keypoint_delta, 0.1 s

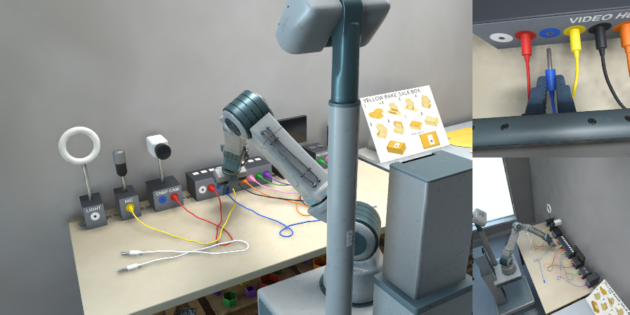R -79 650 1394, -21 86 46, 91 0 42, 12. Base. Camera 703, -2 35 94, 100 6 0

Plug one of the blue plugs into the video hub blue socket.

R500500503511500505490500495 B500500500
